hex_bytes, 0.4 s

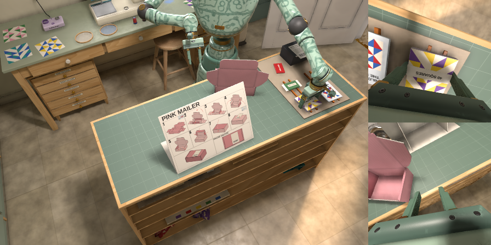R 16 1090 1200, 11 74 -66, -99 1 -15, 45. L 605 1193 979, 1 100 1, -87 1 -49, 99. Base. Camera 1220, -3 81 59, 100 4 0

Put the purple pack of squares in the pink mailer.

8008008008008008009727FB8007DF800800800232800800800
